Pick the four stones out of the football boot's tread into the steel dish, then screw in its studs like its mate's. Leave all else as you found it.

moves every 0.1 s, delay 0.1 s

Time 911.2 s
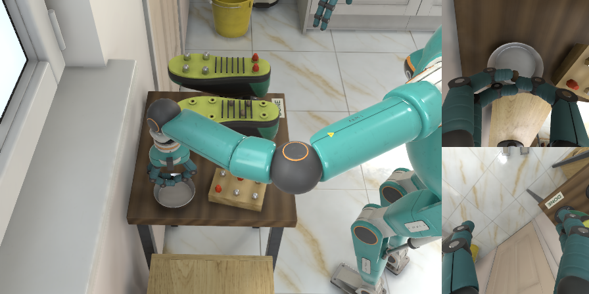C551 R576678519500600499435500424126t500425646i512574647m488574647e630633567 L470729412500600500599500513000t500509630i512489632m488497628e532660372

hold
hold
hold
L501508502
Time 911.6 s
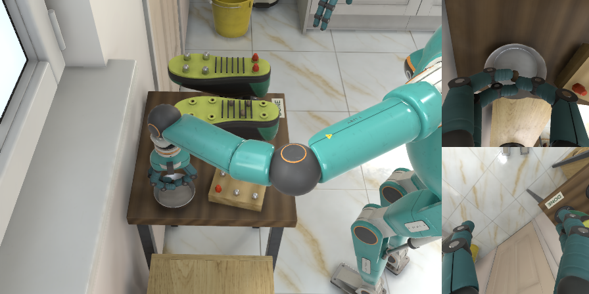C551 R576678519500600499435500424126t500425646i512574647m488574647e630633567 L470732412500600500599500512000t500509630i512489632m488497628e531661372

L501515503
L501517503
L500514501
L500510500
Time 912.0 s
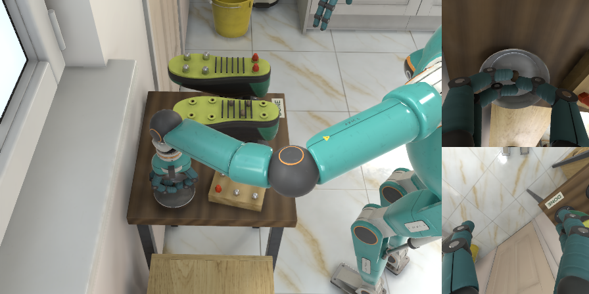C551 R576678519500600499435500424126t500425646i512574647m488574647e630633567 L470737413500600500599500512000t500509630i512489632m488497628e531664373

L500506500
hold
hold
hold
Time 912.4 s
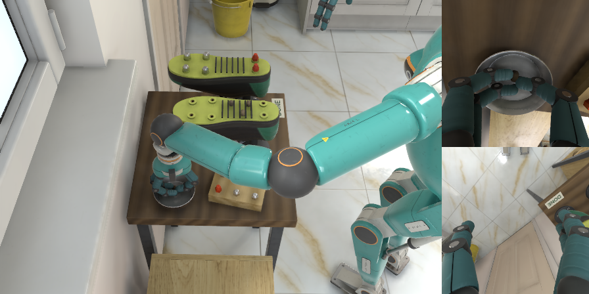C551 R576678519500600499435500424126t500425646i512574647m488574647e630633567 L470740413500600500599500512000t500509630i512489632m488497628e531665374

Lt500498499i500504498
L500500500500499500500t500501500i500501500
Lt500502500i500498500m500498500
L500500500500499500500t500503500i500497500m500497500
L500499500500498500500t500504500i500495500m500495500
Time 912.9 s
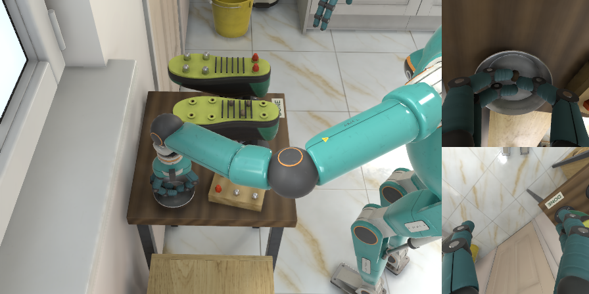C551 R576678519500600499435500424126t500425646i512574647m488574647e630633567 L470740413500600500599500513001t500510630i512488632m488496628e531665374

L500497500t500504500
L500488500500499500500t500504500i500495500
L499476501500498500500
L499463500500497500500t500501500i500501500m500497501
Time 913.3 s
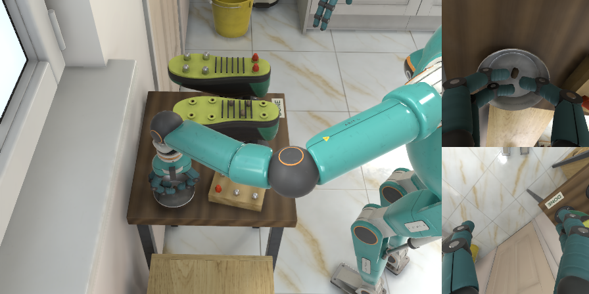C551 R576678519500600499435500424126t500425646i512574647m488574647e630633567 L470736413500600500599500515009t500514630i512484632m488492628e531664373

L500455500500497500500t500499500i500503500m500496502
L500449500500497500500i500504500
L500448501500496500500i500503499
L504450503500496500500t500500499
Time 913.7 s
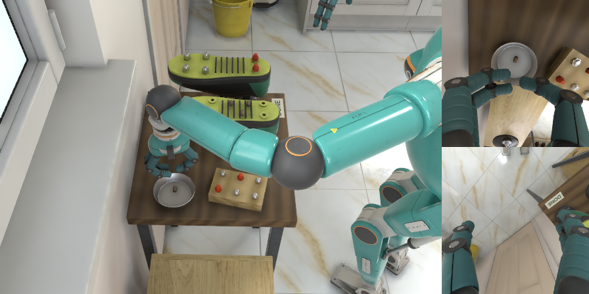C551 R576678519500600499435500424126t500425646i512574647m488574647e630633567 L470716413500600501598500520009t500514630i512486631m488489630e532655371

L510453507499497499500m500499500
L520460515500497499500
L530470521500497500500
L537482525500497500500
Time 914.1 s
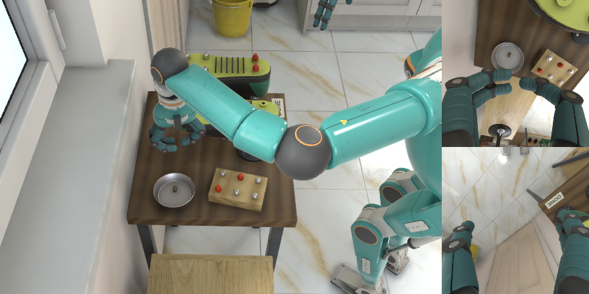C551 R576678519500600499435500424126t500425646i512574647m488574647e630633567 L476697418500600500597500525009t500514629i512487631m488488630e533646370

L540491528500496499500
L542498530500496499500
L542500530500497500500
L541500529501497500500
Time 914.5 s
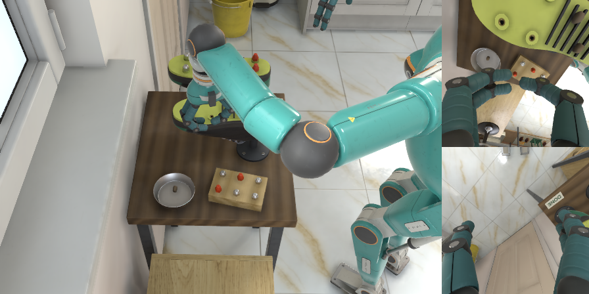C551 R576678519500600499435500424126t500425646i512574647m488574647e630633567 L494694430500600499595500530009t500514629i512487631m488488630e534642368

L539500528501496499500
L534501525500496499500
L527502520500497499500
L517506512500497499500
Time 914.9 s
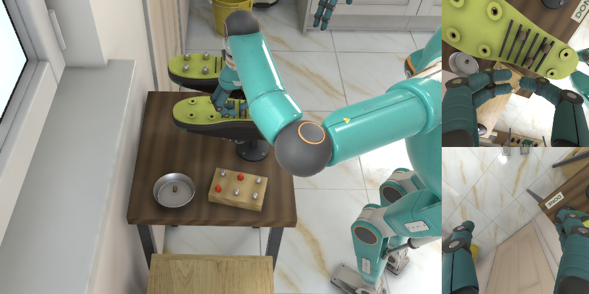C551 R576678519500600499435500424126t500425646i512574647m488574647e630633567 L510694441500600500594501535009t500514629i512487631m488488630e533644370

L509509507
L504507503
hold
hold
